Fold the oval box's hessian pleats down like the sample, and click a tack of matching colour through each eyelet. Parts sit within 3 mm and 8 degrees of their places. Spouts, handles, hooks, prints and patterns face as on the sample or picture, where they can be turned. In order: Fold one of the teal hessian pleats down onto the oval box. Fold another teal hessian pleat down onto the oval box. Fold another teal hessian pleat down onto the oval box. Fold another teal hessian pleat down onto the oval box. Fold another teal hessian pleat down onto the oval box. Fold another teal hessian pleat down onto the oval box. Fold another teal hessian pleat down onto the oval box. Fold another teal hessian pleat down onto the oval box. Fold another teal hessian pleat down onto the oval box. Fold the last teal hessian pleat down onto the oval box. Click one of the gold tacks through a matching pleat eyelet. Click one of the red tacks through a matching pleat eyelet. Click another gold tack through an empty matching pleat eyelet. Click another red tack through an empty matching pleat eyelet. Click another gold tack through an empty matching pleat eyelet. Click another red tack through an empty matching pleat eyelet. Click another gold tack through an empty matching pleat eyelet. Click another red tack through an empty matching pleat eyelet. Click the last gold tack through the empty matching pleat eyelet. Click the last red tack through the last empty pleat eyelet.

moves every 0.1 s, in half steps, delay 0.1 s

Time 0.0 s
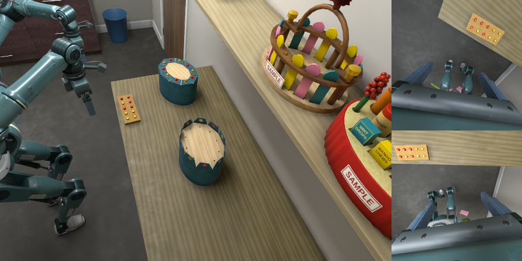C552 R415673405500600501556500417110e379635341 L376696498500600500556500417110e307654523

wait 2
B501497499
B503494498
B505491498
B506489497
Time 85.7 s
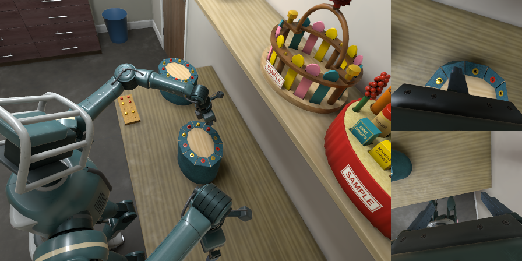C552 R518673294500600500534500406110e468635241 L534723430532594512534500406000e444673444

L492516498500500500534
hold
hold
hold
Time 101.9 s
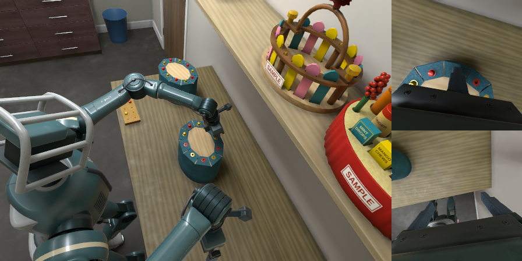C552 R518673294500600500534500406110e468635241 L543728419532594512534500406000e454677435

hold
L503532501
L504552502
L504556502
L504552502
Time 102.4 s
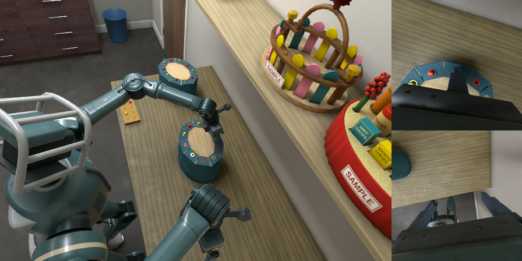C552 R517672293501600501534500406110e468635241 L543728419534593512534500406000e454677436

L501524502
L500492500
L500474500
L500464500
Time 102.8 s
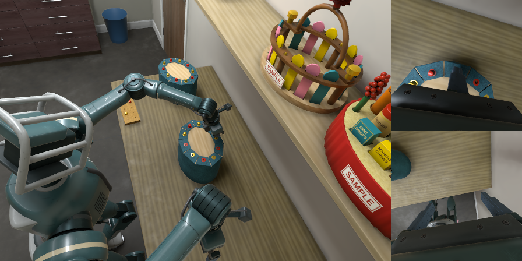C552 R518673294500600500534500406110e468636241 L543728419532594512534500406000e454677435

L499476498
hold
hold
hold
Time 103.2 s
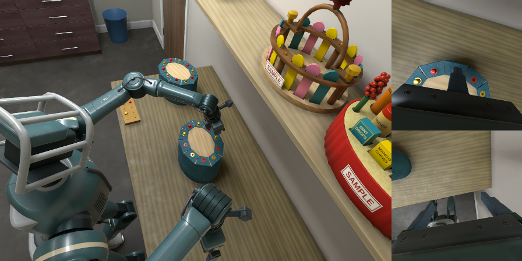C552 R518673294500600500534500406110e468635241 L543723418532594512534500406000e454675435

hold
L496508498e497494502
L493516497500500500534
hold
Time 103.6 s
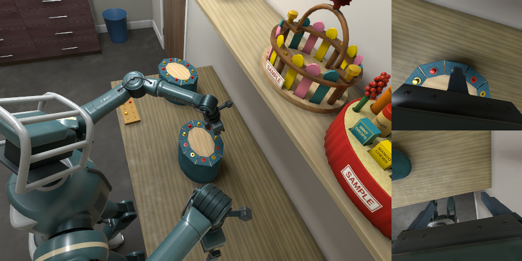C552 R518673294500600500534500406110e468635241 L542724418532594512534500406000e454674435

hold
hold
hold
hold
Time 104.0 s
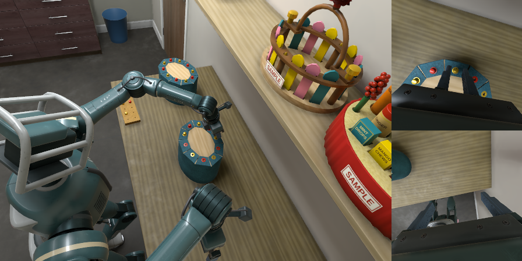C552 R518673294500600500534500406110e468635241 L542725418532594512534500406031e453674435

L500504500
L500516500
L500528500
L500528500
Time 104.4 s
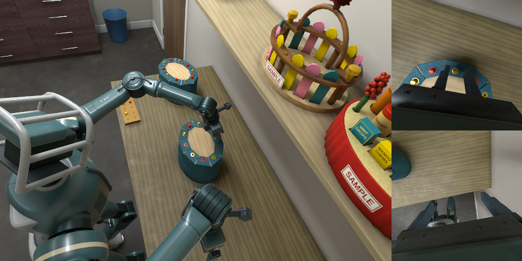C552 R518673294500600500534500406110e468635241 L542727418532594512534500406034e453675435

L498518501
L500508500
hold
hold
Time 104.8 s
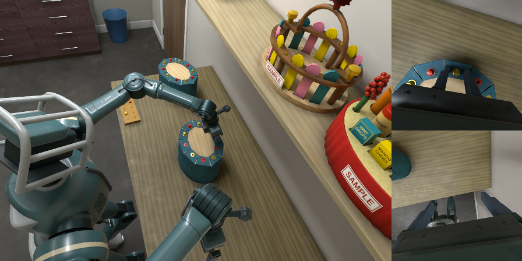C552 R518673294500600500534500406110e468635241 L542730418532594512534500406034e453677436

L500500500500500500466
hold
hold
hold
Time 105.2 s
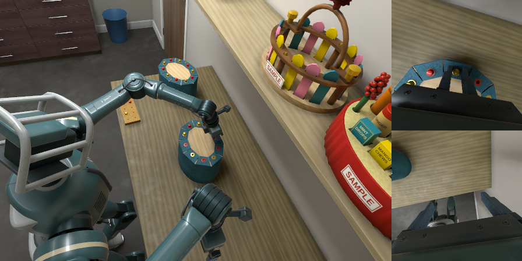C552 R518673294500600500534500406110e468635241 L542730418532594512534500406018e454677436

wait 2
L500498500
L500494500
L500490500
L499488498
hold
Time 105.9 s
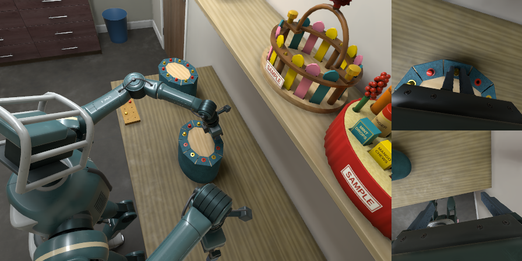C552 R518673294500600500534500406110e468635241 L542730418531594512534500406014e453677436

hold
hold
hold
L500502500
L500508500500500500513
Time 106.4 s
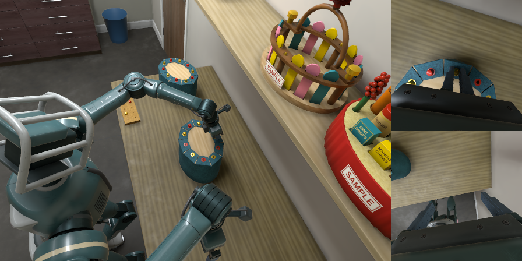C552 R518673294500600500534500406110e468635241 L542729418532594512534500406014e453676436

hold
hold
L500502500
L500498500
L498474501500494500500
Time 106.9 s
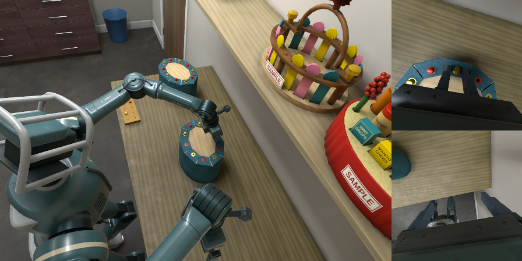C552 R518673294500600500534500406110e468635241 L542730418532594512534500406027e453677436

L493448507500488500500
L463448527500486500500
L432464549500486500500
L415482564500486500500
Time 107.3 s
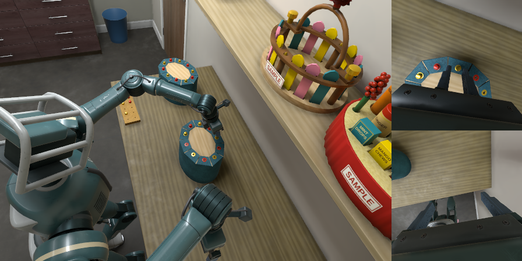C552 R518673293500600501534500406110e468635241 L539722420531594514541500409027e451673437

L410494564500486500500
L409500565500486500500
L409500565498486501500
L409502565499486503500e412506544
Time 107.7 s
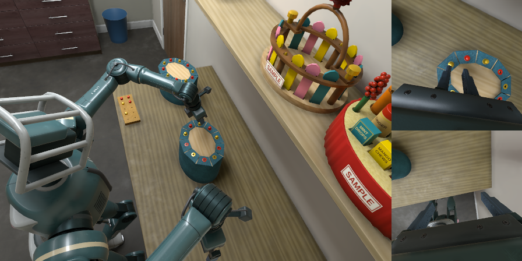C552 R518673294500600501534500406110e468635241 L520720434530594517550500413027e433672451

L409500565501486502500e410504537
L409502565500486500500
L409502565498486501500
L409506565499486503500
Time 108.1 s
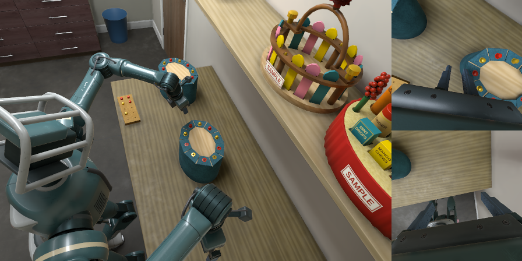C552 R518673294500600501534500406110e468635241 L500720448528594520559500419027e413674460

L409506565501484502500
L409510565501484502500
L410512564500486500500
L410516564500486500500
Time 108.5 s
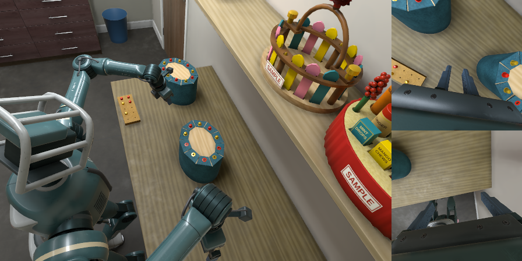C552 R518673294500600501534500406110e468635241 L480721462525594523567500426027e394681464

L410520564501486502500
L412524563501486502500
L412528563500486500500
L414536562500486500500
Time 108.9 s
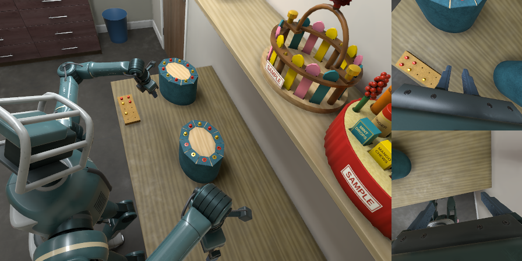C552 R518673294500600501534500406110e468635241 L461726476523594526575500433027e375691462

L414542559501486502500e437542473
L418550557501484502500e446542472
L423558554500484500500e452540471
L430568550500486500500e456534471
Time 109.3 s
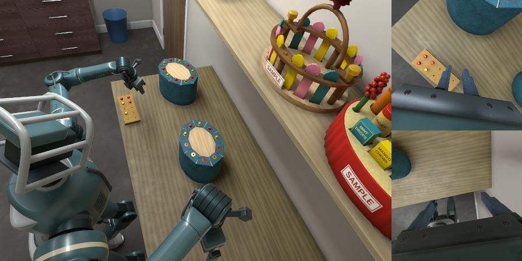C552 R518673294500600500534500406110e468636241 L443735489520594528581500442027e361701456

L436576544501486502500
L449576536501486502500
L464568525500486500500
L474554516500486500500
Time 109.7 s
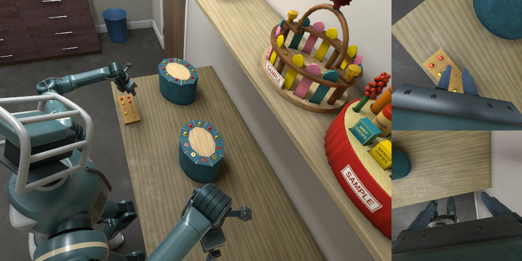C552 R518673294500600500534500406110e468635241 L430750499517594530587500451027e353706451

L485540509500486500500e495506496
L493522504
L498506501
hold
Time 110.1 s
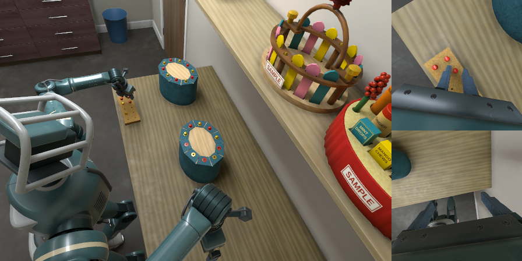C552 R518673294500600500534500406110e468635241 L426759501514594531591500459027e351707450

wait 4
L502500499
hold
hold
hold
L500518500
L501536497
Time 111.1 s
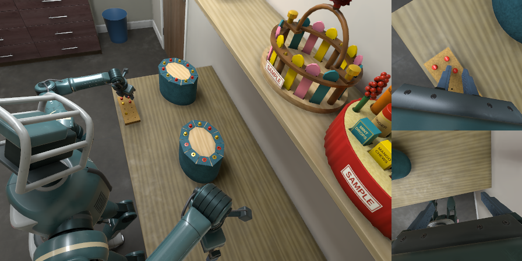C552 R518673294500600500534500406110e468635241 L426759501514594531591500459027e351707450

L499536498
L500524500
hold
hold
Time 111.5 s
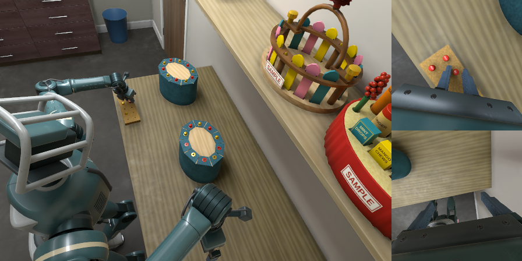C552 R518673294500600500534500406110e468635241 L426766501514594531591500459027e352706450

L500500500
L500500500500500500474
hold
hold
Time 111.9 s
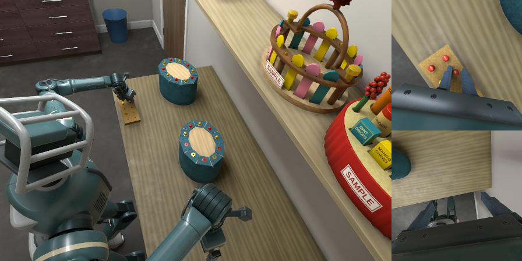C552 R518673294500600500534500406110e468635241 L426766501514594531591500459018e352706450

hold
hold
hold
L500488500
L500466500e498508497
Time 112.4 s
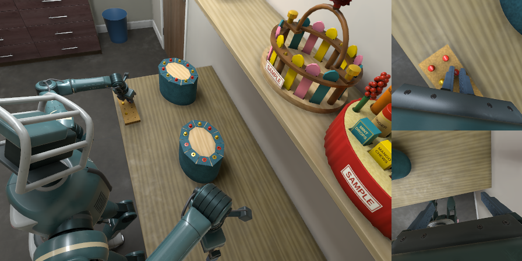C552 R518673294500600500534500406110e468635241 L426766501514594531591500459013e352706450

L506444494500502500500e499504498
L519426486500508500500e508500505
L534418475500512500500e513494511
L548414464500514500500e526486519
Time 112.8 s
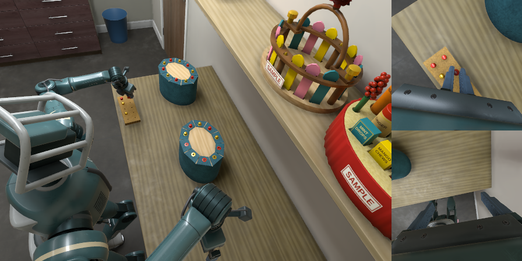C552 R518673294500600500534500406110e468635241 L429753499515594531589500455013e352707450

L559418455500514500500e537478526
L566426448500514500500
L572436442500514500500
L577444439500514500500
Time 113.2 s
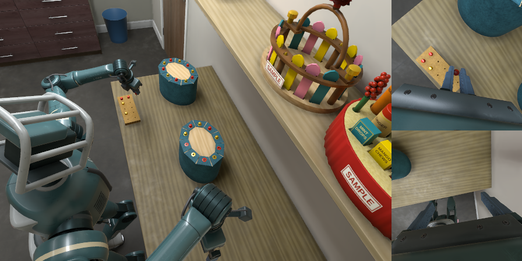C552 R518673294500600500534500406110e468635241 L441736489518594529584500446014e359703455

L580454435498514501500
L583462433498516501500
L585468432499516498500
L585474432499514498500
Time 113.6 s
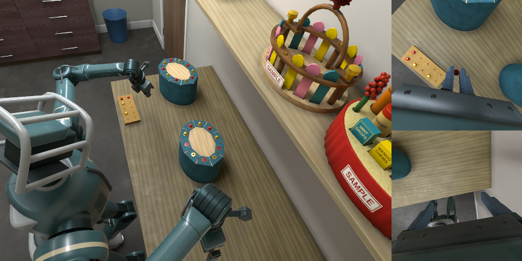C552 R518673294500600500534500406110e468635241 L459726474521594527578501437013e372693461

L585478429500514500500e582448511
L587482428500514500500e583446505
L588484430499514498500
L586490431499514498500
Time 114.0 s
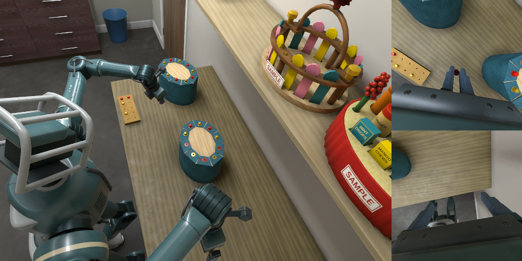C552 R518673294500600500534500406110e468635241 L477721459523594525571501429013e390682464

L585492429499514498500
L587494428499514498500
L587498428500514500500e594468473
L589498427502516499500e594472466
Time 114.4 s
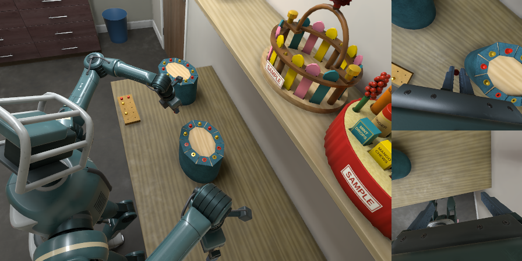C552 R518673294500600500534500406110e468635241 L496720444526594521563500422013e410675461

L587500428501516497500e591480461
L587500428499514498500e588486456
L588500430499514498500
L587500428500514500500
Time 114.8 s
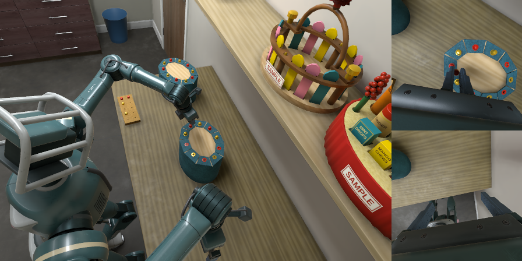C552 R518673294500600500534500406110e468635241 L515720428528594519554500416013e430670453

L587500428500514500500
L587498428501516497500
L581502434501516497500
L570504443499514498500
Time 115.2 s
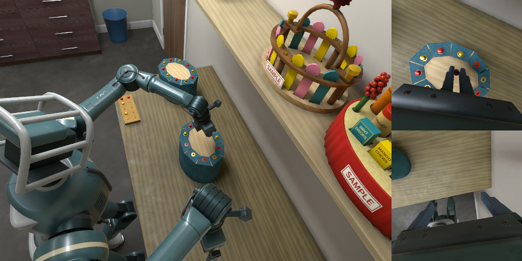C552 R518673294500600500534500406110e468635241 L533720412530594515544500410013e448670439

L553510456500514500500
L534520472502514499500
L518520487501510497500
L507510496499506498500
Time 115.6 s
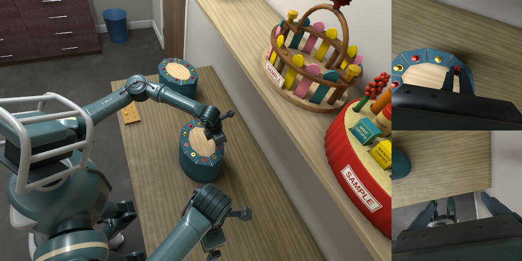C552 R518673294500600500534500406110e468635241 L544723404532594512535500406013e458673429

hold
hold
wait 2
L501504502
L506508501
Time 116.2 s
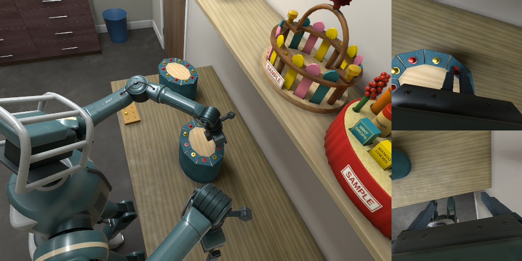C552 R518673294500600500534500406110e468635241 L544724403532594511534500406013e458674428

L506510501
L502510499
L498514501
L498520501
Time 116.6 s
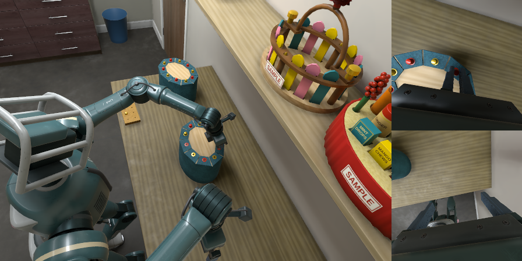C552 R518673294500600500534500406110e468635241 L545726403532594511534500406013e459675428

L500524500
L500522500
L500512500
hold
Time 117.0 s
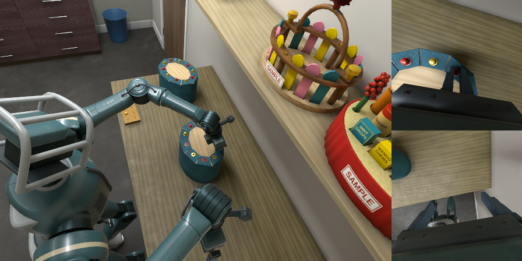C552 R518673294500600500534500406110e468635241 L545730404533594511534500406013e459677429

hold
L500502500
hold
L500504500
L500506500500500500510
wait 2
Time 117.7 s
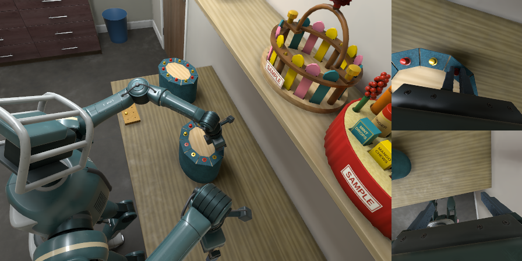C552 R518673294500600500534500406110e468635241 L545730404533594512534500406016e459677429

hold
hold
L500506500
L502504499500500500504
L506474499
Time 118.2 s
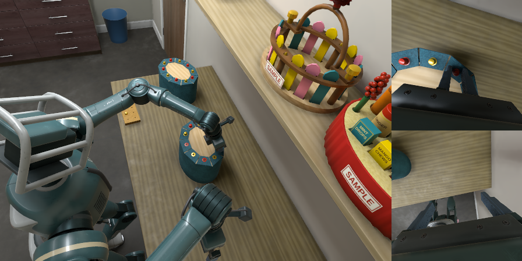C552 R518673294500600500534500406110e468635241 L545731404533594511534500406023e459677429

L510444501
L509450499
hold
L500498500
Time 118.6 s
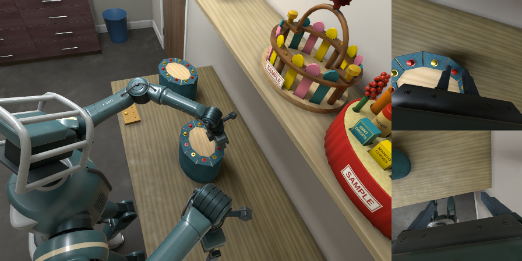C552 R518673294500600500534500406110e468635241 L546723403532594512534500406027e459674427

L500500500500500500493
hold
L500500500
L498500501
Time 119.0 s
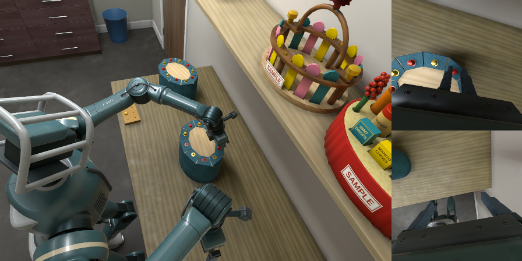C552 R518673294500600500534500406110e468635241 L546723403532594511534500406020e459674427

L498500501500500500480
hold
hold
hold
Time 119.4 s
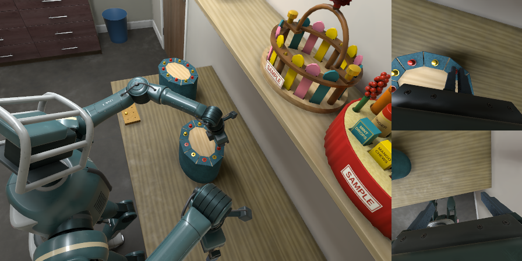C552 R518673294500600500534500406110e468635241 L546723404532594511534500406003e459674427

hold
hold
L498514501
L497526502
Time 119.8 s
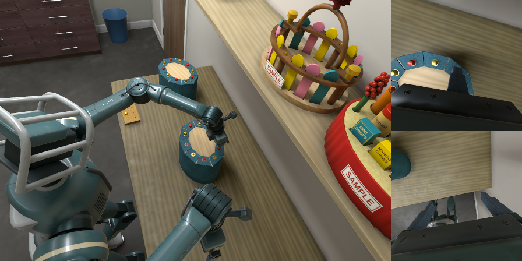C552 R518673294500600500534500406110e468635241 L546723404532594511534500406000e459674427

L497526502e500506504
L498516501
L500506500
L500504500
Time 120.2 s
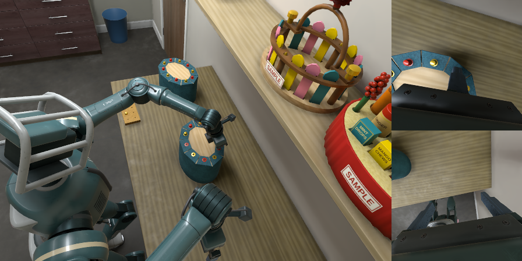C552 R518673294500600500534500406110e468635241 L545728404532594512534500406000e459676428

L500506500
L500508500
L500510500
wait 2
L503532501
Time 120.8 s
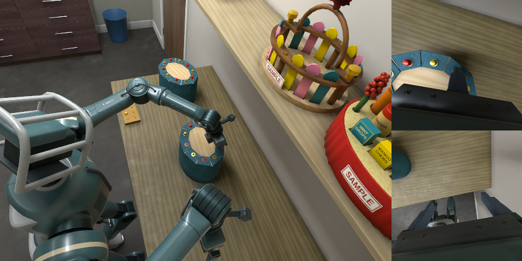C552 R518673294500600500534500406110e468635241 L545728404533594512534500406000e459676428

L504552502
L504558502
L504552502
L503524501
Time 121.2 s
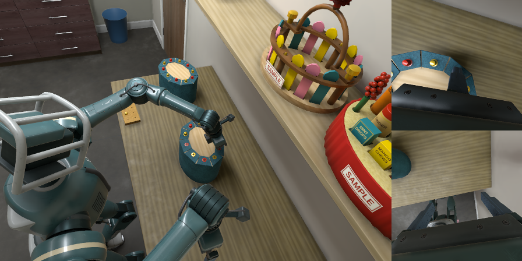C552 R517672293501600501534500406110e468635241 L545728404535593512534499406000e459676428

L500494500
L500476500
L502464499
L499474498
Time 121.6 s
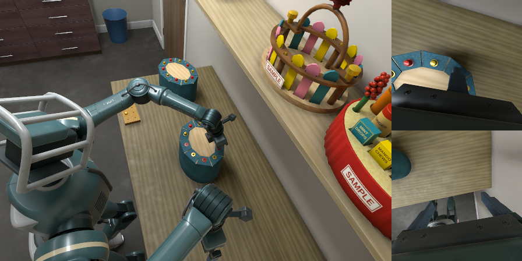C552 R518673294500600500534500406110e468635241 L546726404532594511534500406000e459675428

hold
hold
hold
hold
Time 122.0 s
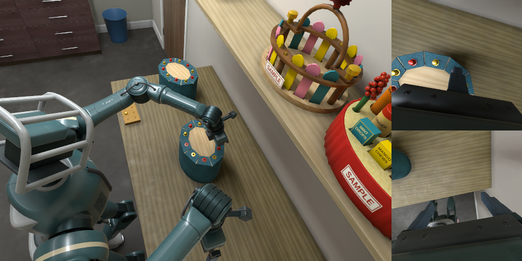C552 R518673294500600500534500406110e468635241 L545723404532594511534500406000e459674427

L496508500
L493516500500500500534
hold
hold
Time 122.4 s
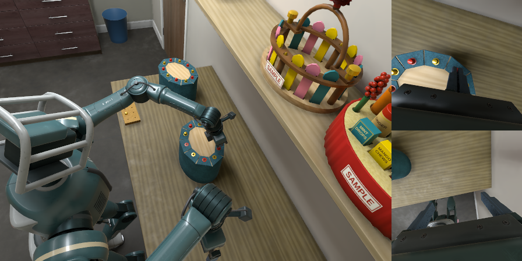C552 R518673294500600500534500406110e468635241 L544725404532594511534500406007e458674428

L500502500
hold
hold
L500502500
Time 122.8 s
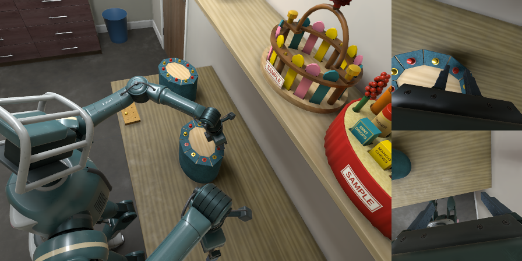C552 R518673294500600500534500406110e468635241 L544725404532594511534500406034e458675428

L500516500
L500528500
L498526501
L500516500
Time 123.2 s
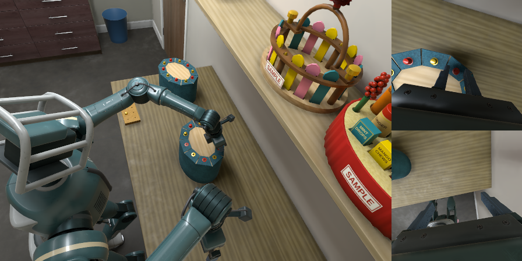C552 R518673294500600500534500406110e468635241 L544729404532594512534500406034e459676429

hold
L500502500
L500500500500500500466
hold
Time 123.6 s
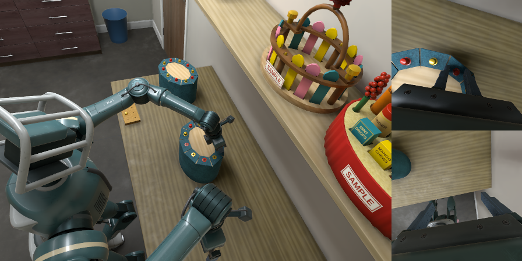C552 R518673294500600500534500406110e468635241 L544730404532594512534500406033e459677429

hold
hold
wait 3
L500496500
L500490500
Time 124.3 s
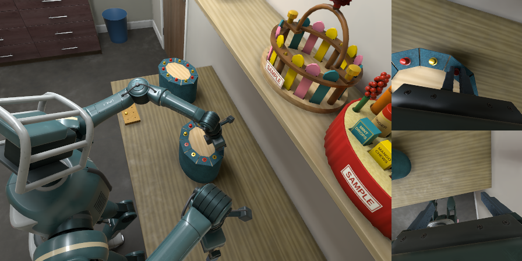C552 R518673294500600500534500406110e468635241 L545730404532594512534500406013e459677429

hold
hold
hold
hold
hold
